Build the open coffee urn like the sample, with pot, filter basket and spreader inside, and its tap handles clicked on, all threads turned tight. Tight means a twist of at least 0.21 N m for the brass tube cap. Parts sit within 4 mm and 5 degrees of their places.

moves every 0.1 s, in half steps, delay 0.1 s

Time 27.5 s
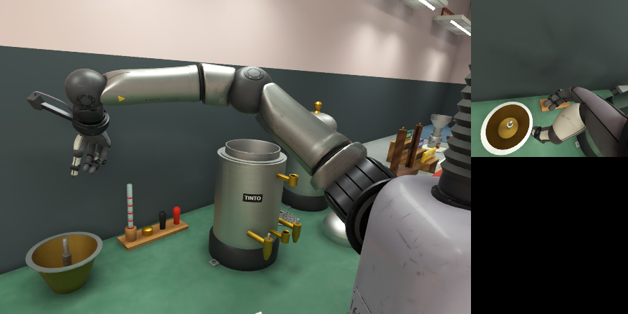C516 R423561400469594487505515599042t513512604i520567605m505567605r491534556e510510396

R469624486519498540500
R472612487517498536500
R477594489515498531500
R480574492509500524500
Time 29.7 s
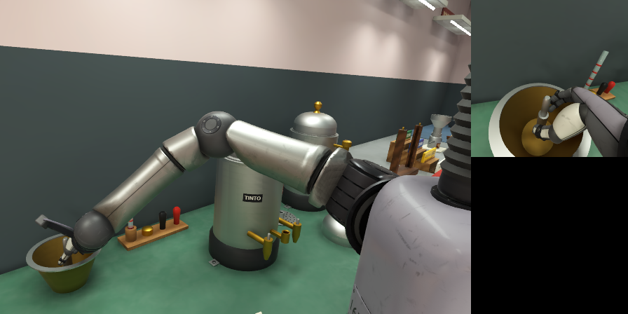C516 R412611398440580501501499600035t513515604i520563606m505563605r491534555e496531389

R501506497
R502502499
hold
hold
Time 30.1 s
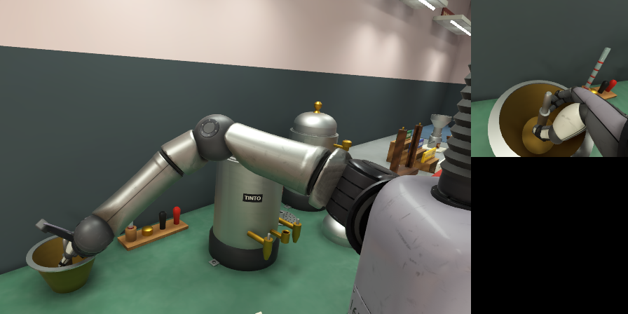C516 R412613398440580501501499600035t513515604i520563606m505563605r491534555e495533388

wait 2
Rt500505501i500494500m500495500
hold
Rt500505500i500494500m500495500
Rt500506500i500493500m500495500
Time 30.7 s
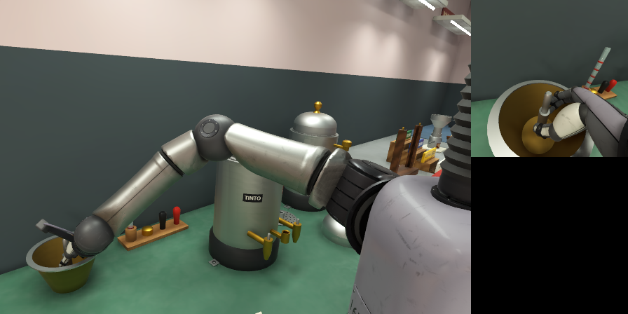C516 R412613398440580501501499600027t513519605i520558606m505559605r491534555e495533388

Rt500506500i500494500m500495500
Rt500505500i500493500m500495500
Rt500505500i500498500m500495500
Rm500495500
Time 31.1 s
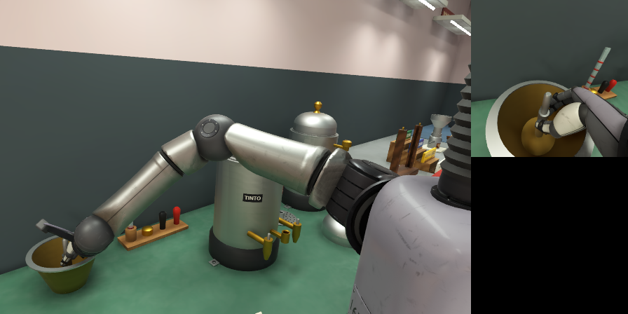C516 R412613398440580501501499600016t513524605i521552606m505553605r491534555e495533388

Rt500501500i499500499m500494500
Rt500505499i499494499m500498499
Rt500510497i499492498m500497498r500500498
Rt501513496i499492498m500497497
R501490497m500496498r500500497
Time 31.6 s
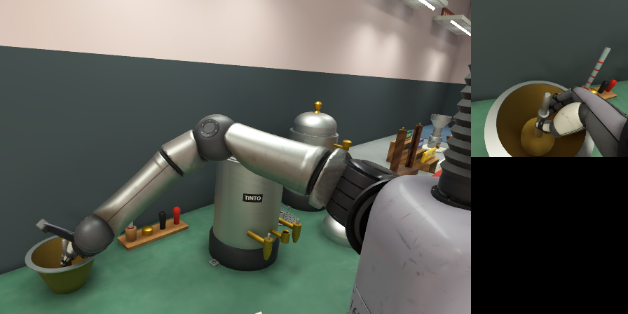C516 R412613398440580501501499600013t513525605i520551606m505551605r491534554e495533388

R502476499
R502456499r500500498
R504438498r500500498
R505418496500500500500
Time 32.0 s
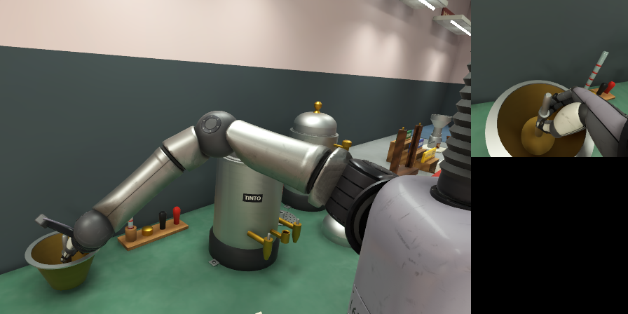C516 R412609398440580501501499600013t512526605i520551606m506551605r491534552e496531389

R505404497499500498500r500500498
R505388497
R505374497501500497500r500501498
R507362497501502497500
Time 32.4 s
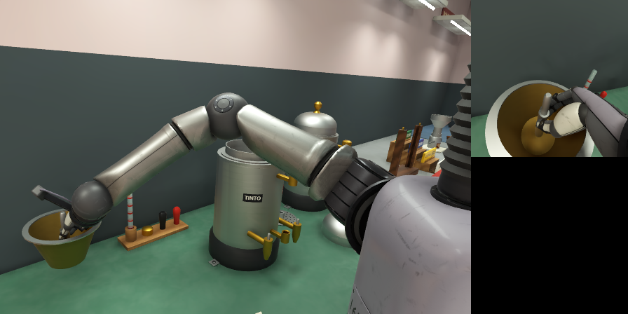C516 R413593398441580501501500600013t512526605i520551606m506551605r491534550e500522392

R509356496
R511354495500500496500t503511497r500501498e542448513
R514354496
R516356497500500496500
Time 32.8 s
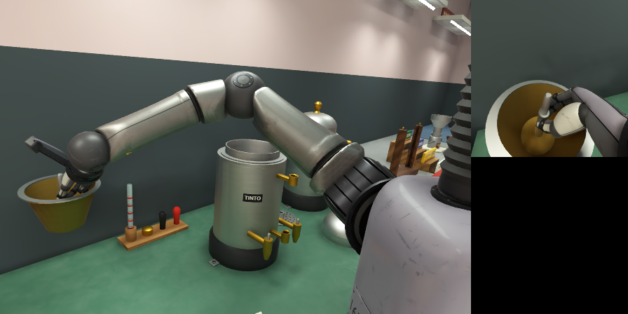C516 R414570397442582501502499600013t512526605i520551606m506551605r491535548e507512394

R518356496
R522356494
R525356492501500497500
R530364493
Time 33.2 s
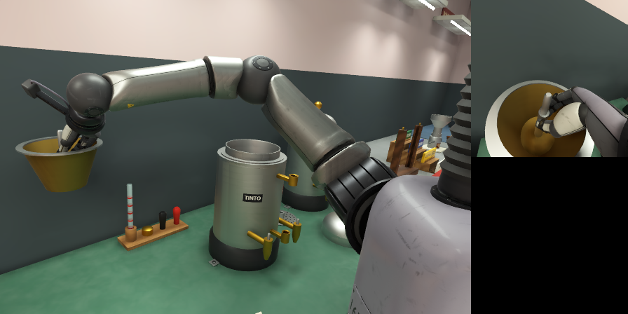C516 R417546397444583501502499600013t513526605i520551606m506551605r491535547e513505394

R534374493501502497500
R536392492499502498500
R539414493
R532440493499500498500
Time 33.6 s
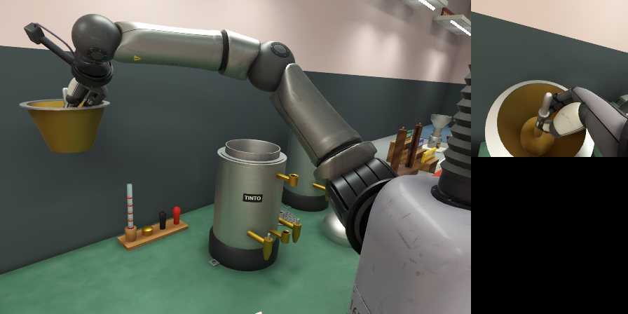C516 R422526396445583502502500600013t513526605i520551606m506551605r491535547e518498392

R522466494
hold
R503496496
hold
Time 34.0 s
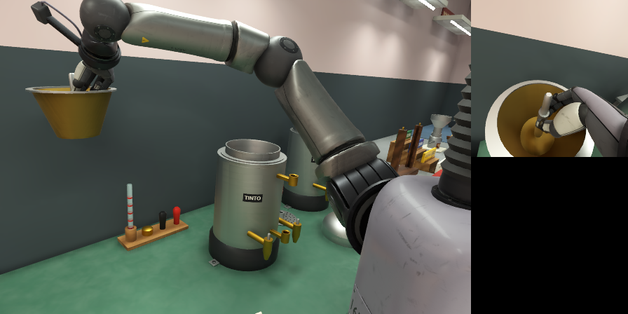C516 R426520396446584501502500600013t513526605i520551606m506551605r491535547e521496392

hold
B499500499
B496501492
B490502479
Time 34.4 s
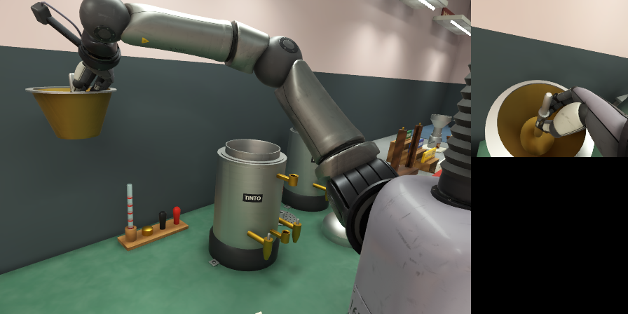C516 R426521396446584502503500600013t513526605i520551606m506551605r491535547e521496392

B482504464
B475505450
B470507439
B466508431
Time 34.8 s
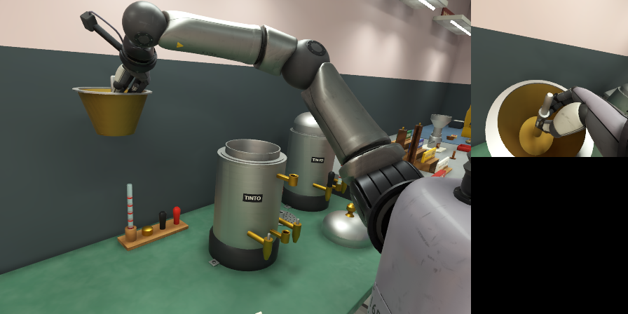C516 R444521411446584508514500599013t513526605i520551606m506551605r491535547e536496396

B464510426
B463510424
B465509426
B467508432
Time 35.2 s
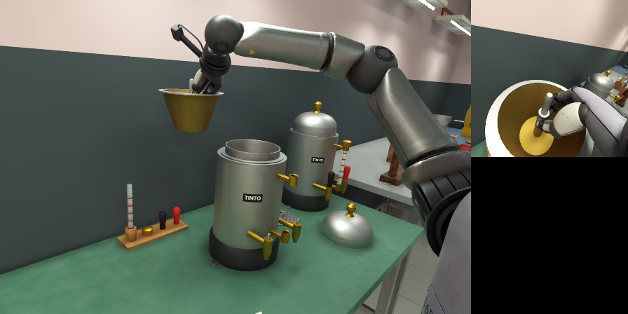C516 R483521432449584519535500594013t513526605i520551606m506551605r491535547e568496398

B471507441
B477506453
B484504466
B491502481
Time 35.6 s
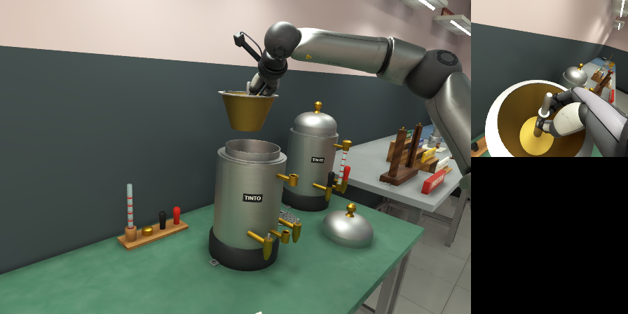C516 R515520443452584527549500587013t513526605i520551606m506551605r491535547e595496395

hold
hold
hold
hold
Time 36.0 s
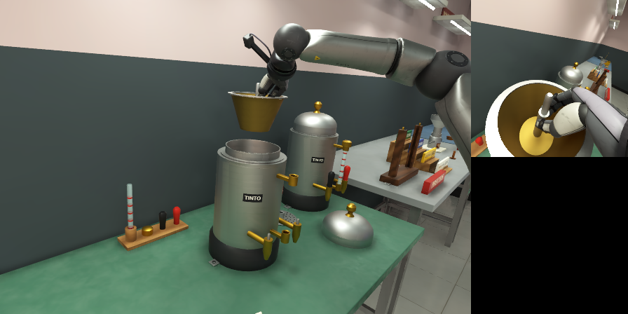C516 R518521444453584528551500586013t513526605i520551606m506551605r491535547e600496394

hold
R503508496
R503522496
R504534498
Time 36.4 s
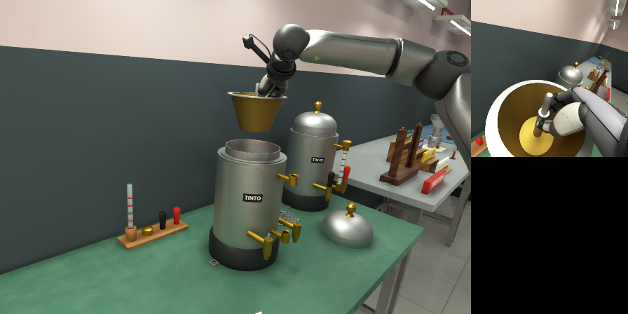C516 R518521444453584528551500586013t513526605i520551606m506551605r491535547e599496394

R505536497
R505526497
hold
hold
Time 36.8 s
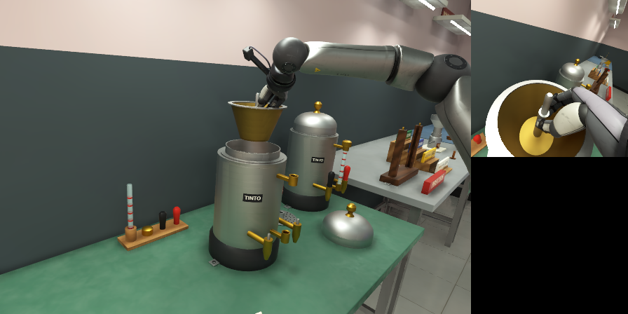C516 R519527444453584528551500586013t513526605i520551606m506551605r491535547e601497396

hold
R501498497
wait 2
R498506496
R498514496503500501500
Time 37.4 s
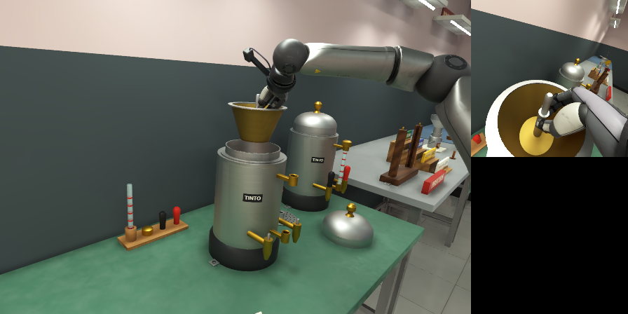C516 R519528444453584528551500586013t513526605i520551606m506551605r491535547e601498396

R498524496
R499532498
R499540498
R499550498
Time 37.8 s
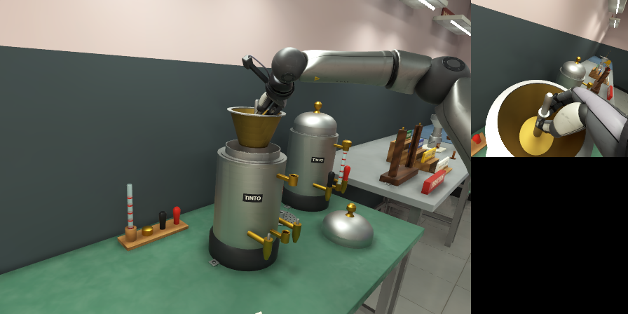C516 R518532444453583529551499586013t513526605i520551606m506551605r491535547e601498397

R499562498
R501568497
R501568497
R501560497
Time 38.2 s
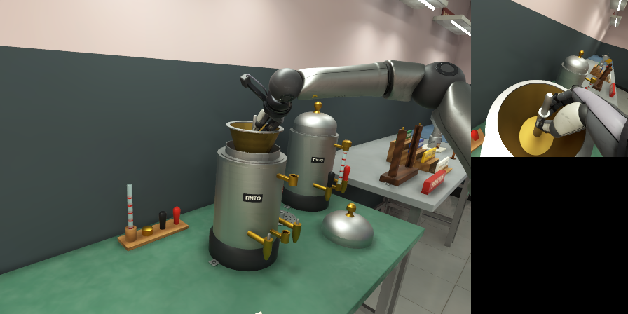C516 R518543444453583529551499586013t513526605i520551606m506551605r491535547e601501399

R500550496
R502540495
R500530496
R501522497
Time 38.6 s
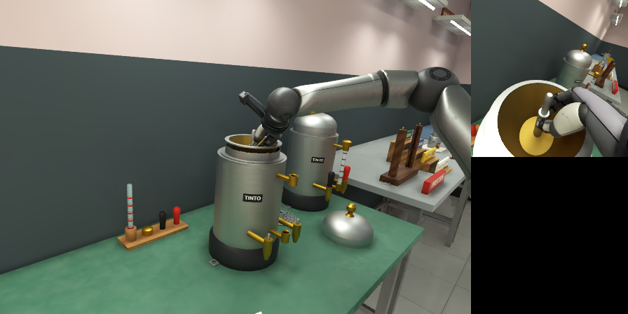C516 R518552444453583529551499586013t513526605i520551606m506551605r491535547e600503400

hold
hold
hold
R501500497t501509498i499495499m499497499r500501500
Rt500503499i500498499m500499499r500501500
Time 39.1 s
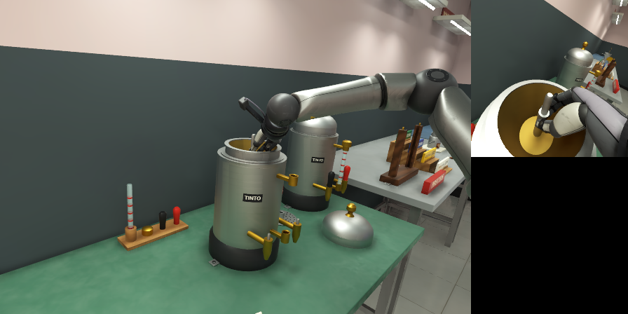C516 R518554444453583529551499586013t513525605i521551606m505551605r491536547e600504401

Rt500499500i500501500m500501500r500499500
Rt500498500i500502500m501502500r500499500
Rt500497500i500503500m500504500
Rt500496500i500504500m500505500
Rt500490499i499512499m500511500r500499504
Rt500492499i499510499
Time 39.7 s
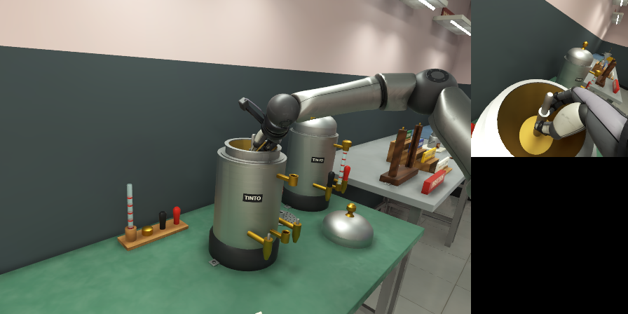C516 R518554444453583529551499586022t513521605i521555606m506556605r491535547e600504401

Rr500499505
Rt500499500i500502500r500499505
Rr500500504
R501496497r500500503
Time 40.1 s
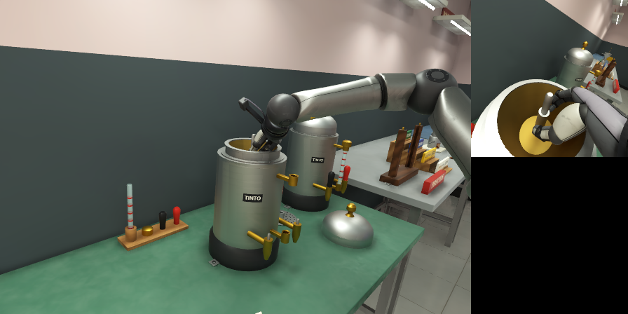C516 R518554444453583529551499586037t512515604i520564605m506564605r491533553e600504401

R501492497
R501474497
R499450498
R499424498
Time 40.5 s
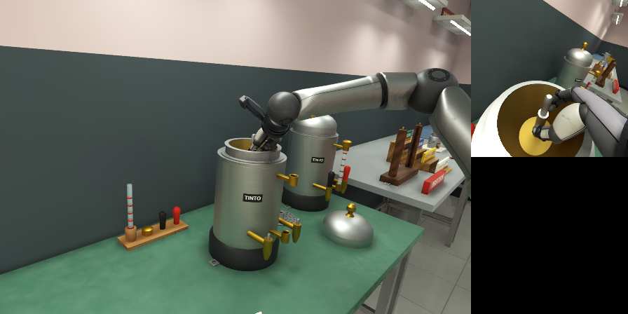C516 R518552444453583529551499586036t513515604i520564605m506564605r491534555e600504401

R502406499503500501500
R511398515503502501500
R526404536501504502500
R544438565501506502500
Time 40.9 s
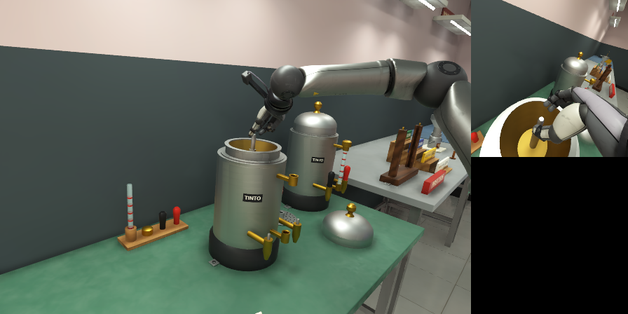C516 R519537446453583530552499586036t513515604i520564605m506564605r491534555e602500398

R561480586501508502500
R569516598501508502500
R570534602501508502500
R568542601501508502500
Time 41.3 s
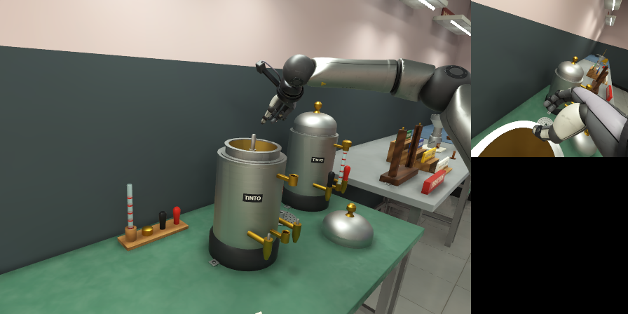C516 R529534460453582532555499583036t513515604i520564605m506564605r491534555e607502400

R568546601504510503500
R567548599
R569548598503508501500
R563560590501508502500
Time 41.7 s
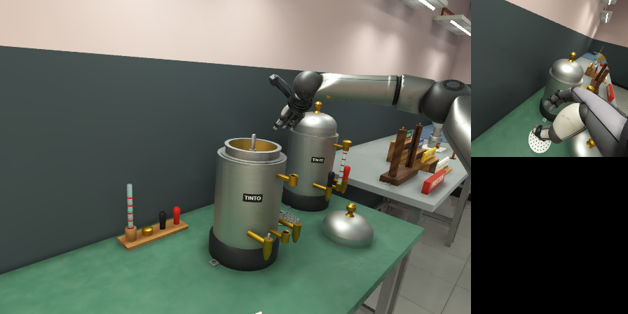C516 R540542478454582534559499581036t513515604i520564605m506564605r491534555e612509405

R556578580501510502500
R543598562502508504500
R534610548504508503500
R524620533503508501500
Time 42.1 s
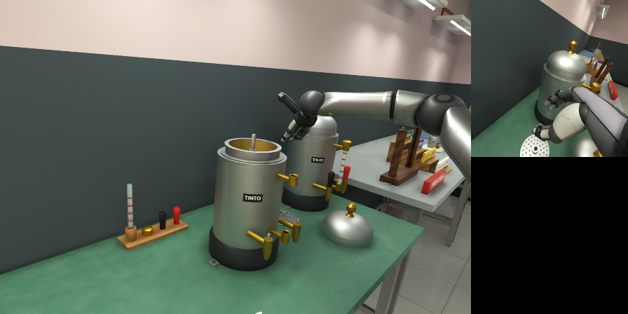C516 R549556491454581537563500578036t513515604i520564605m506564605r491534555e614516408

R518624525503508501500
R512628516501508502500
R510630511501508502500
R508630507501508502500
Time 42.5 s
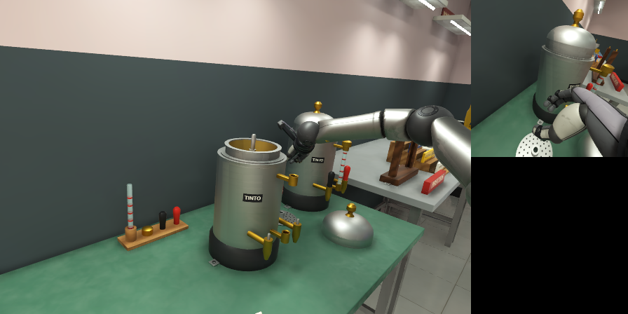C516 R553577496456580540566500575036t513515604i520564605m506564605r491534555e611523411

R506628504501508502500
R505620502502508504500
R502608499
R501590497501506502500
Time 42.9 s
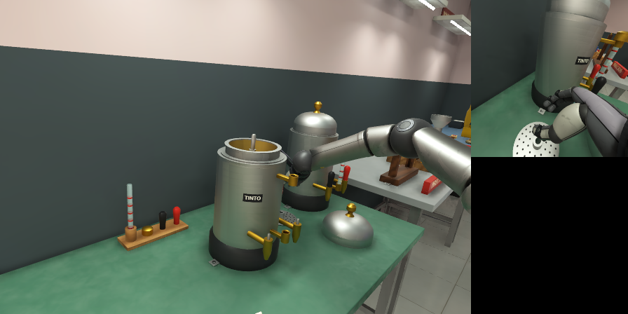C516 R554599497456579542570500572036t513515604i520564605m506564605r491534555e604530412

R501572497
R501544497
hold
R499504498
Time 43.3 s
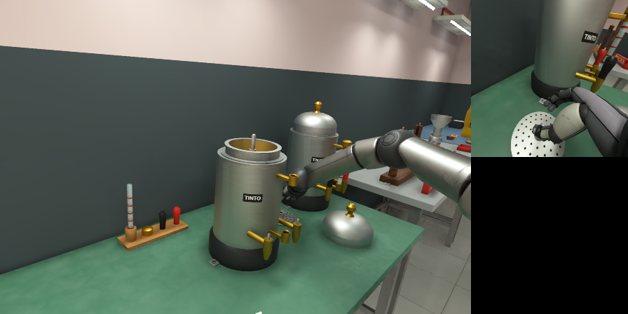C516 R554610497457579543571500570036t513515604i520564605m506564605r491534555e598537413

hold
hold
R501498497
hold
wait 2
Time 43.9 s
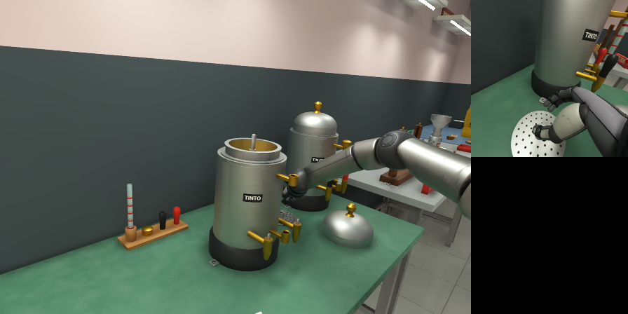C516 R554611497457579543571500570036t513515604i520564605m506564605r491534555e598538413

R502512499
R504530498503500501500
R504546498
R503554496
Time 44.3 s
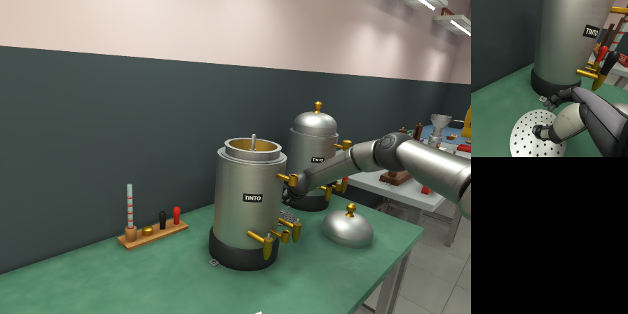C516 R554614497457579544571500570036t513515604i520564605m506564605r491534555e597539413

R501550497
R499544498
R499534498
R501526497
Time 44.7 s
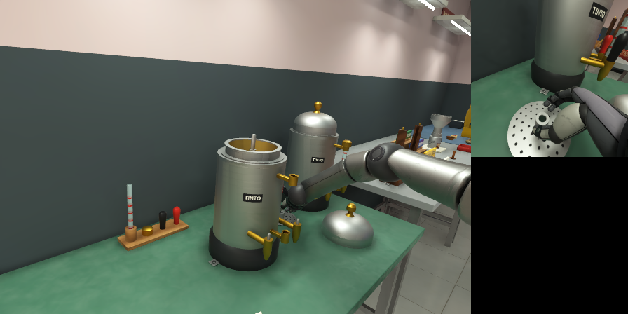C516 R554622497457578544571500570036t513515604i520564605m506564605r491534555e594545412

R501514497
hold
R501500497
hold
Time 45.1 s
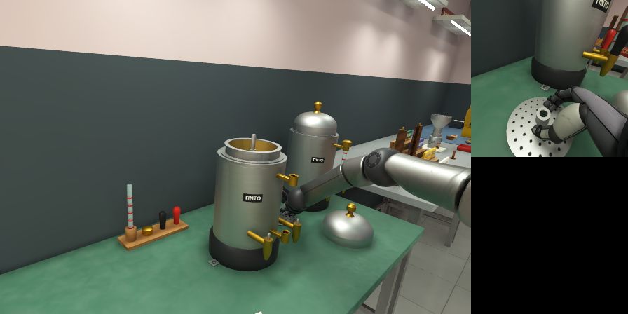C516 R554625497456578544571500570036t513515604i520564605m506564605r491534555e592548411

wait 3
Rt500505500i500495500m500495500
hold
Ri500495500m500495500
Rt500504500i500495500m500495500
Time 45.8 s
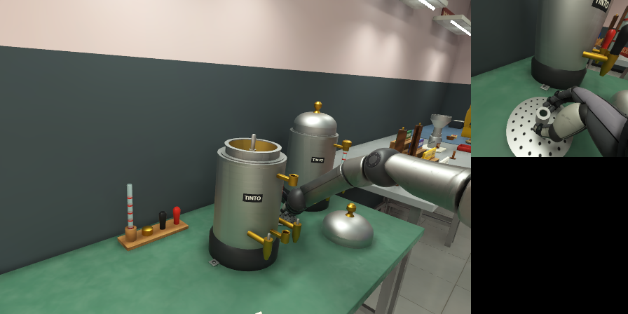C516 R554626497457578544571500570028t513519604i520560605m506560605r491534555e592548411

Rt500504500i500495500m500495500
Ri500494500m500495500
Rt500504500i500494500m500495500
Rt500501500i500498500m500499500
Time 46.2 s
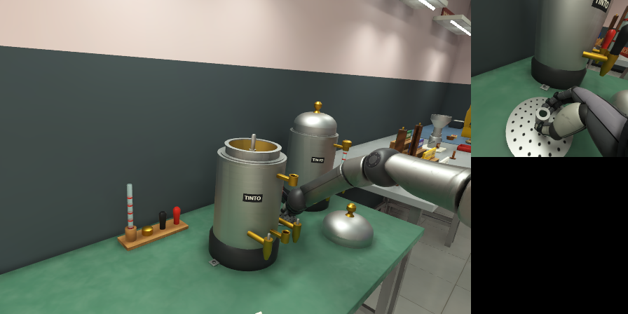C516 R554626497457578544571500570021t513521605i520555606m506555605r491534555e592548411

Rt500507499i499498499m499499499r500500499
Rt501510497i499497498m499498498r500500497
R499490498
R499478498t501510498i499494499m500495499
R502460499t501509498i499493499r500500498
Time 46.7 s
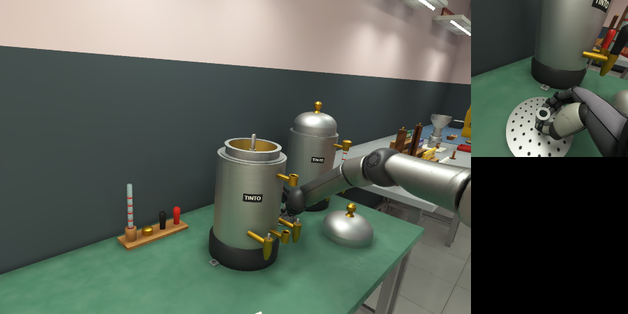C516 R554625497457578544571500570019t513523604i520555605m505555605r491534553e592548411

R501446497r500500498
R501430497499498498500r500500498
R498414496499496498500
R499396498499494498500r500501498
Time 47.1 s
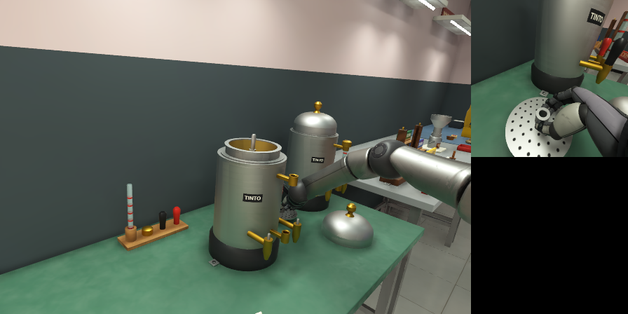C516 R554618497457579544571500570019t513523604i520554606m505554605r491534551e595542412

R498382496499494498500
R496372495499492498500e559444498
R495366494r500501498
R492364493497494499500
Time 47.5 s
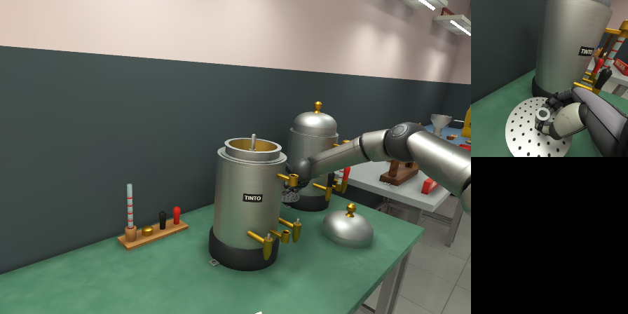C516 R554600497456579542569499573019t513523604i520554606m505554605r491535549e603532413

R492362493497494499500
R487364491499492498500
R484364490499492498500
R478366486500492500500
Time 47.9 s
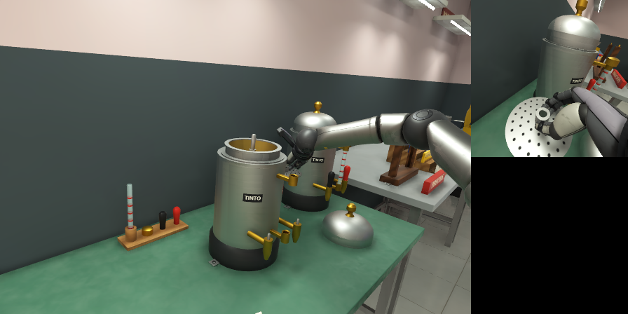C516 R552577496455580539566500575019t513523604i520554606m505554605r491535547e611524411

R474366483500492500500
R466370479499494498500
R454376473499494498500
R434392463499494498500
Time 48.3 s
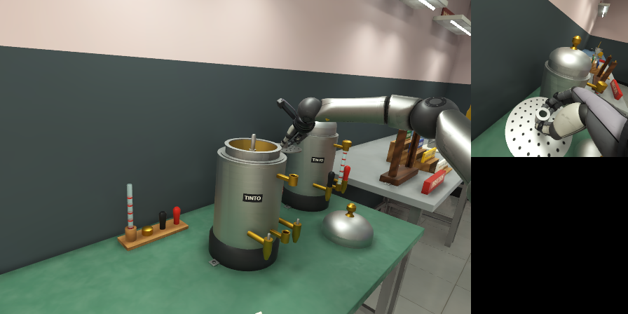C516 R548555494454581537562500578019t513523604i520554606m505554605r491535547e611517409

R415416452499492498500
R406438436499492498500
R403454422499492498500
R414460408499494498500
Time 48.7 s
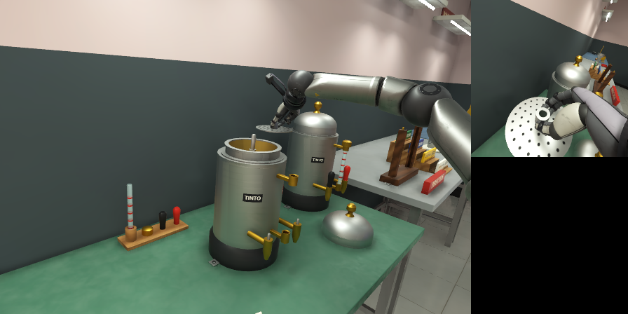C516 R535540487453582534559500581019t513523604i520554606m505554605r491535547e601511405

R428462395499494498500
R447462384500492500500
R465464375500492500500
R478472375499492498500
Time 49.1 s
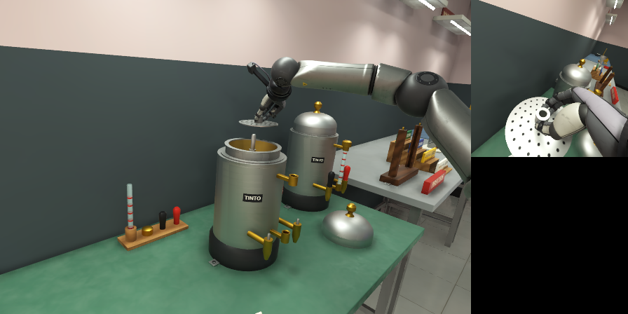C516 R522534470453582532556500583019t513523604i520554606m505554605r491535547e596505400

R486480383499494498500
R489496399499494498500
R493514419
R497520446497496499500
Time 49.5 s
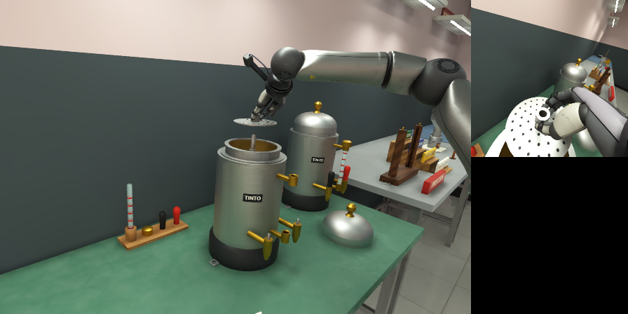C516 R519530451452582530553499585019t513523604i520554606m505554605r491535547e600499397

R499516470
hold
hold
hold
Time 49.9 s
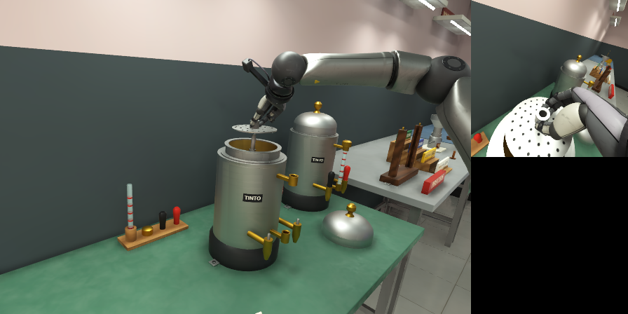C516 R518533444452583529551500586019t513523604i520554606m505554605r491535547e601498396

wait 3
R502506499506500504500
R504516498510500506500
R504526498
R501532497504500505500
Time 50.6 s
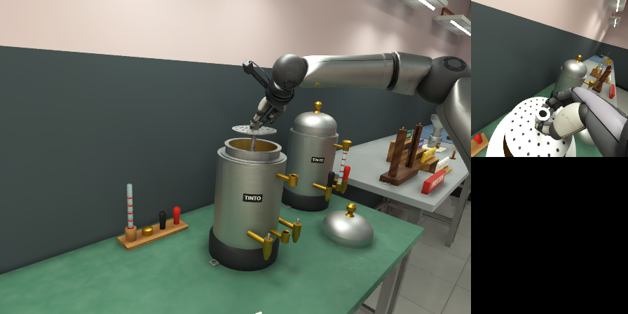C516 R518534444451582530551499586019t513523604i520554606m505554605r491535547e602498397

R501538497
R500542496
R501540497
R501536497t500509498r500501499
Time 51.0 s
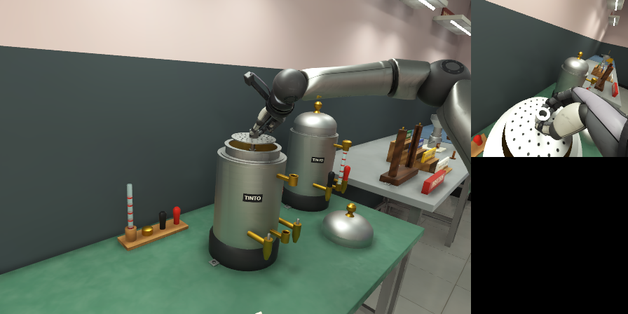C516 R518541444449580532551498586019t513523604i520554606m505554605r491535547e603500398

R501530497
R501522497
R501512497
hold
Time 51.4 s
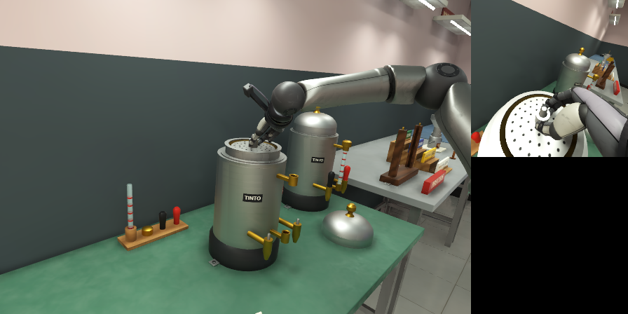C516 R519546444449580532551498586019t512522605i520554606m505554605r491536546e602501399

hold
hold
R499500498t500505499i500497499m500498499
Rt499500500i499500500m500499500
